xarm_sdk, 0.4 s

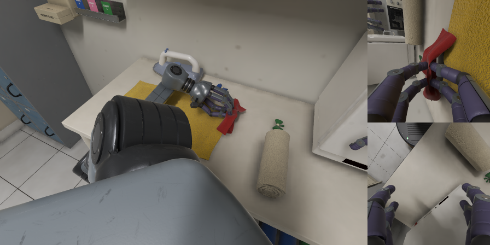R 608 106 198, 0 0 -100, 0 100 0, 151, tips 22 -87 176, 22 87 176, -22 87 176, -22 -87 176. L 428 538 48, 71 -57 -41, -32 26 -91, 0, tips 22 9 174, 22 -9 175, -22 -7 176, -22 12 174. Head 71 49. Camera 75 75 603, 21 62 -75, 95 -32 0
right.set_servo_cartesian([607.8, 105.6, 198.1, -179.9, 0.0, 180.0])
right.set_gripper_position(850)
right.move_thumb(22.1, -87.4, 176.0)
right.move_index(22.1, 87.2, 176.1)
right.move_middle(-22.1, 87.2, 176.1)
right.move_ring(-22.1, -87.2, 176.1)
left.set_servo_cartesian([428.0, 538.1, 48.5, -114.0, 0.2, -128.6])
left.set_gripper_position(0)
left.move_thumb(22.2, 9.4, 174.3)
left.move_index(22.1, -9.3, 175.1)
left.move_middle(-22.1, -6.9, 176.3)
left.move_ring(-22.1, 12.3, 174.3)
head.move(71.3, 48.9)

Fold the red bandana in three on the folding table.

right.set_servo_cartesian([608.0, 105.0, 197.6, -180.0, 0.0, 180.0])
left.set_servo_cartesian([468.1, 505.4, 46.7, -114.4, 0.0, -127.5])
left.move_thumb(22.2, -10.2, 164.0)
left.move_index(22.1, 21.0, 157.4)
left.move_middle(-22.1, 26.4, 156.1)
left.move_ring(-22.1, -18.1, 158.4)
